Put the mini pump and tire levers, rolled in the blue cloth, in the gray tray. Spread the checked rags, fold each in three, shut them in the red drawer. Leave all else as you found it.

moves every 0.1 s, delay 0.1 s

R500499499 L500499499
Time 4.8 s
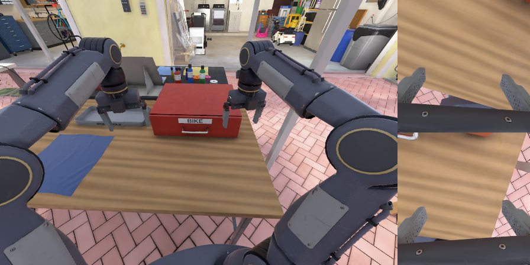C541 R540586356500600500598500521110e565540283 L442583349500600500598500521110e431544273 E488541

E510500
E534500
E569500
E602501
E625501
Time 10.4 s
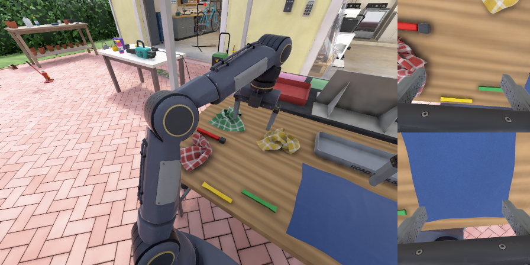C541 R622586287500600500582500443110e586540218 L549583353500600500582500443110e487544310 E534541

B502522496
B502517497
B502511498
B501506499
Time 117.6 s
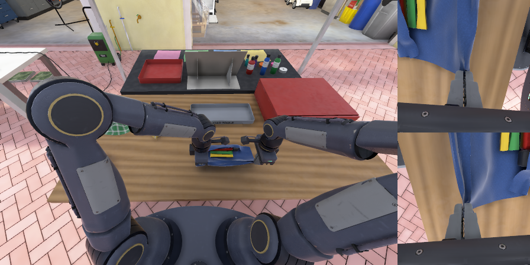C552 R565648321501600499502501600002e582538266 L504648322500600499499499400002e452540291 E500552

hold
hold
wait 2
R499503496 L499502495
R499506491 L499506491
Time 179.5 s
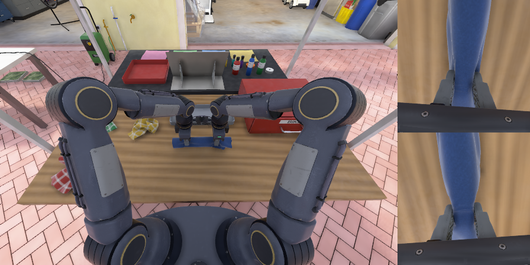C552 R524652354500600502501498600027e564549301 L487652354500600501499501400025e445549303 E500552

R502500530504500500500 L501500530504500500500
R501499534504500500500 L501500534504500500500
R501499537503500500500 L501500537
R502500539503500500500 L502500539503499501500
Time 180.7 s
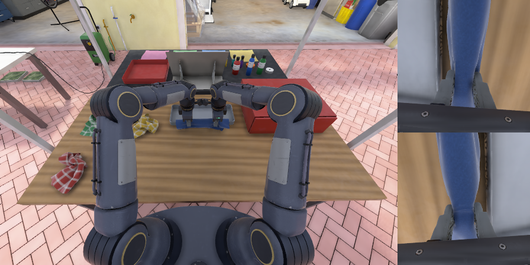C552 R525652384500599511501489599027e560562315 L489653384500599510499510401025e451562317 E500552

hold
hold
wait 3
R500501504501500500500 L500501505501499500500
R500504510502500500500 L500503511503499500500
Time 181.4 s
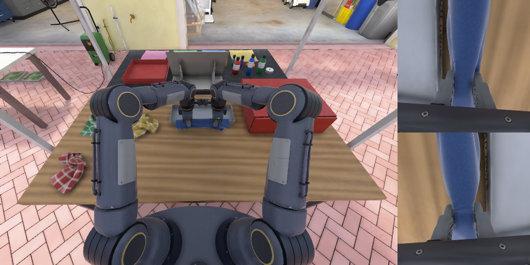C552 R525652384500599511501489599027e560562315 L489653384500599510499510401025e451562317 E500552

R500506517503499500500 L500506517504500501500
R500507521504499500500 L500507521505499500500
R500507522505500500500 L500507523505499500500
R499506522505500500500 L499506523505500500500
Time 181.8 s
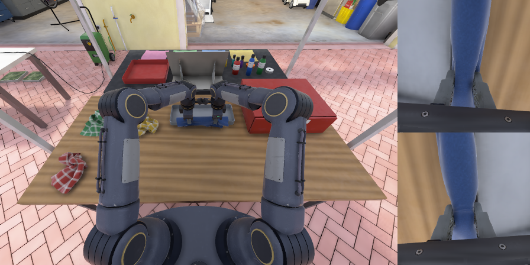C552 R525655392500599515501485599027e558565318 L489656392500599515500515401025e453566319 E500552

R499505522505500500500 L499505523505500500500
R499505522505500500500 L499504523505499500500
R500504522504500500500 L500504522505499500500
R500503521504499500500 L500503522505499500500
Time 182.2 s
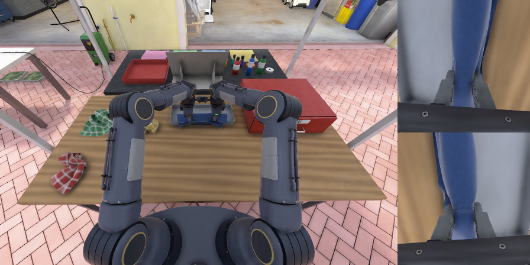C552 R525658401500598522501478598027e556571322 L489658402500598521499521402025e456571323 E500552

R500504519503499500500 L500504520504499500500
R500505516503500500500 L500504517503500500500
R499506513 L499506514503500500500
R500508510502500500500 L499507511503499499500
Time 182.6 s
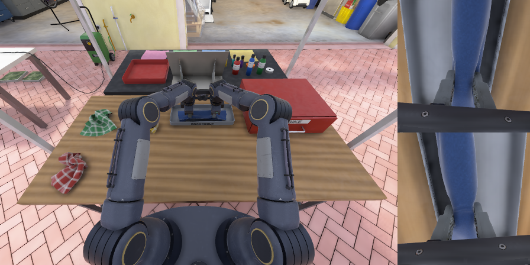C552 R525660410500597526501474597027e554577325 L489660410500597526499526403025e458578326 E500552

R500510508502499500500 L500510509
R500510507502500499500 L500510507502500500500
R500509504501500499500 L500509505502500500500
R500506502501500500500 L500506503
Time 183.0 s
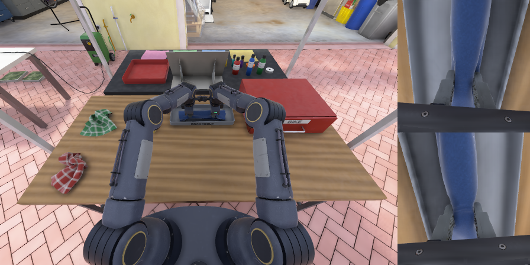C552 R525665414501596528501472596027e552581327 L489665414500596528499528404025e459583328 E500552

R500503499
hold
L500498499501499500500
L500498499
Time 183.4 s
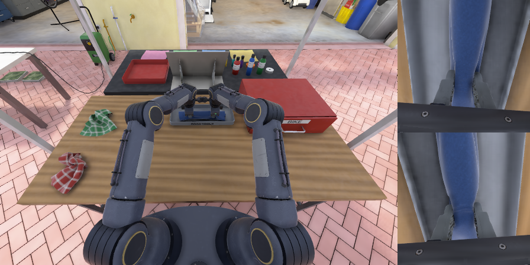C552 R525666414500596529501471596027e552583328 L489666414500596529499529404025e459584329 E500552

hold
R500499499
hold
R500500499 L500500500
R500502499 L500502500
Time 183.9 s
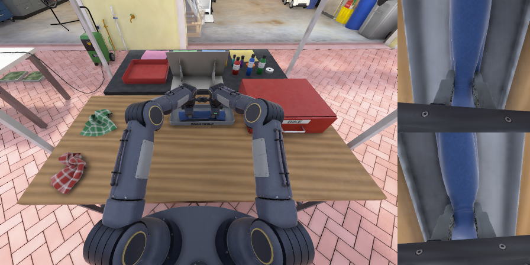C552 R525666414500596529501471596027e552583328 L489666414500596529500529404025e459584329 E500552

R500503500 L500503501
R500503500 L500502501
R500503500 L500502501500500499500
R500503500 L500503501
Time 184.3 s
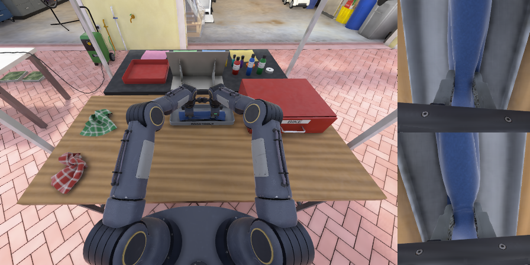C552 R525667415500596529501471596027e552584328 L489667415500596529500529404025e460585329 E500552

R500503500 L500503501
R500504500 L500503501
R500504500 L500503501
R500499499500500500500 L500499499
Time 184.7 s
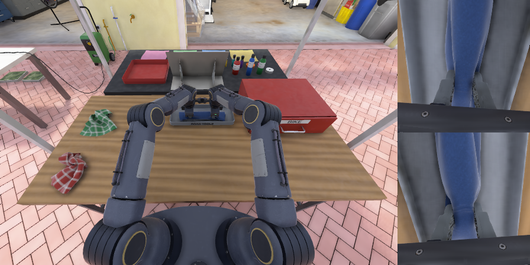C552 R525668415500596529501471596027e552585329 L489668416500596529499529404025e460587330 E500552

hold
R500499498
hold
hold
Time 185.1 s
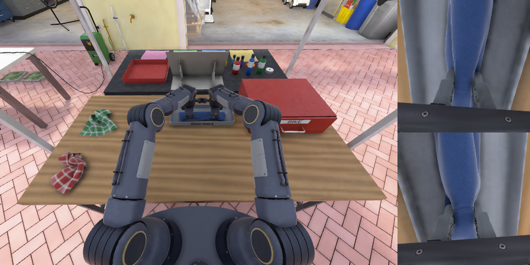C552 R525668416500596529501471596027e552585329 L489668416501596529499529404025e460587330 E500552

hold
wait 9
R500500498500499500513 L500500499500500500513
hold
hold
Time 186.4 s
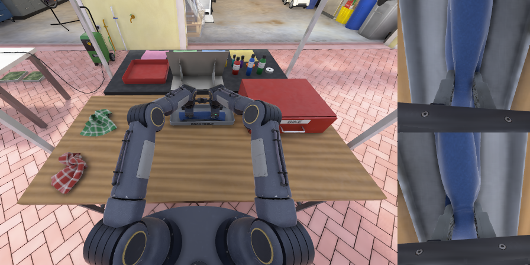C552 R525668415500596530501470596027e552585329 L489668416500596529499529404025e460587330 E500552

hold
hold
hold
hold
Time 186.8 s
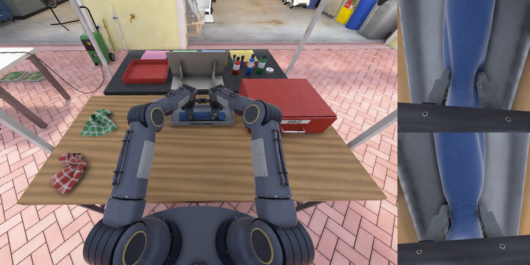C552 R525669415500596529501471596040e552585329 L489669416500596529499529404038e460587330 E500552

hold
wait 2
L500498498
hold
hold
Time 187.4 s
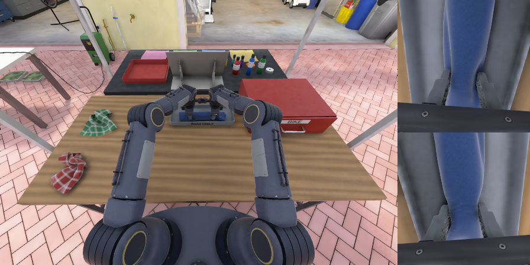C552 R525669415500596529500471596040e552585329 L489669415500596529499529404038e460587330 E500552

hold
hold
R499494497499500499500 L500494497
R500487495 L500488495499500500500
R500479494499500500500 L500480494
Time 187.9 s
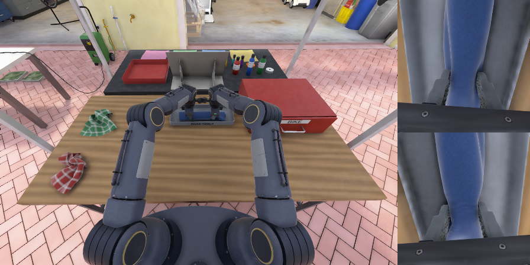C552 R525667415501596528500472596040e552585329 L489667415500596529499529404038e460586329 E500552

R501476492498501500500 L500477493498500500504
R500474492 L499474493
R500474493498500500507 L499475493498500500510
R502475493 L497474493
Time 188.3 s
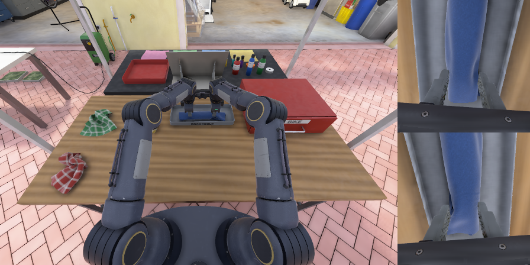C552 R526659412501596527501473596040e552579326 L489659413500596527499527404042e459581327 E500552

R505475494499500500510 L495475494
R506479494 L494479495
R505485496 L495486496
L497493497
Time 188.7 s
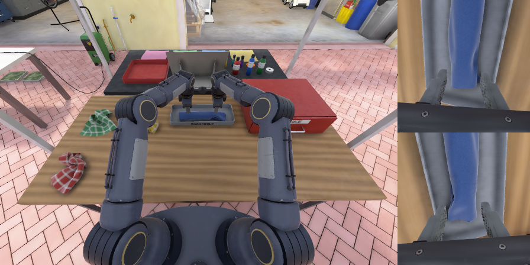C552 R527649410501597525501475597050e554574324 L487649411500597526499526403048e457575325 E500552

L498497498500500500503
R500499499
L500499499
hold
hold
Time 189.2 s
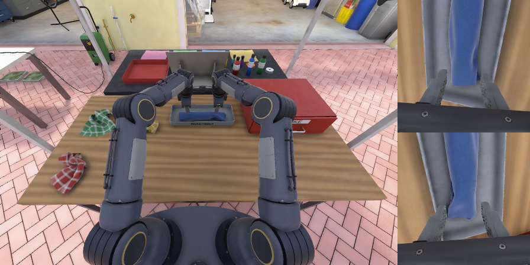C552 R528648410501597525501475597050e554573323 L487648410500597526499526403048e456574324 E500552

hold
hold
hold
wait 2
R501497489498500500500 L496496491498498500500
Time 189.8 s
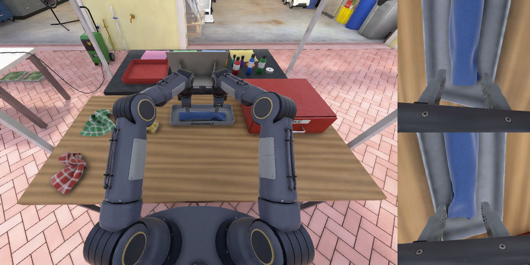C552 R528648410501597525501475597050e554573323 L487648410500597526499526403051e456574324 E500552

R501494477496500500496 L491493483496494500500
R502490465494500500500 L486489474494491499500
R502489457492500500493 L483487468492489499500
R503489455491500500500 L482486466490487498500
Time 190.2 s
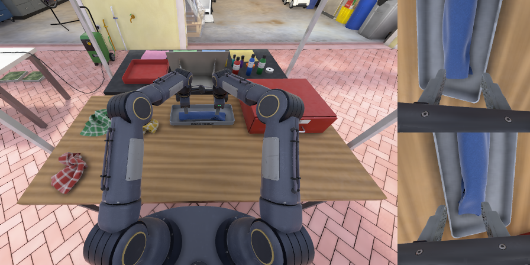C552 R528646402501598521501479598050e557568320 L484646405499598521506521402051e454570322 E500552

R503491456490500500500 L483488468490487498500
R504493458490500500500 L482489471490487498500
R504495459490500500496 L482490473491488499500
R504496462493503501500 L483491475493487499500
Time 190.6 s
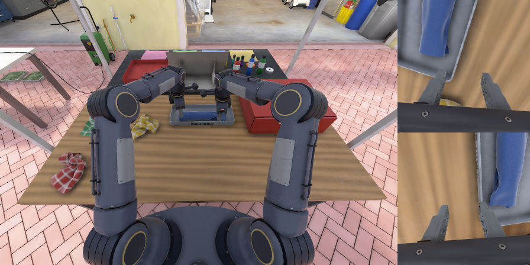C552 R529643387501600510501490600043e561559313 L477641394499600509522509403051e448563317 E500552

R504498464495507500500 L484493477495486499500
R504499466498510500500 L484493480498485500500
R504499467499511500497 L483494482499484500500
R506499468500512500500 L484493482500484500500
